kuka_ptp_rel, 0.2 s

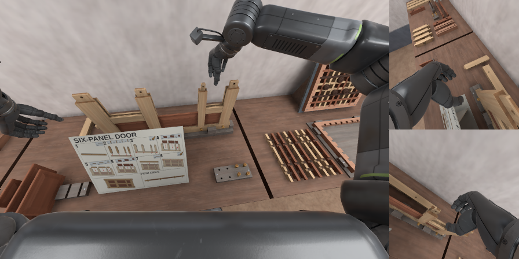R joints 105 31 -92 98 74 -75 60, 520 -76 373, -4 0 -100, 99 16 -4, 40, tips 15 19 125, 21 74 126, 4 74 125, -13 75 122, -28 77 109. L joints 65 98 -58 121 70 -91 129, 344 504 317, 37 -22 -90, 12 -95 29, 56, tips 15 -11 124, 21 -82 126, 4 -82 125, -13 -83 122, -27 -85 109. Torso joints 389. Base. Head 0 55. Camera 63 1 672, 57 0 -82, 0 -100 0

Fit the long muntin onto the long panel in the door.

L: PTP_REL {A1 -3.49, A2 0.15, A3 -2.73, A4 -4.34, A5 -3.57, A6 1.37, A7 -3.42}
L: GRIP(56.1)
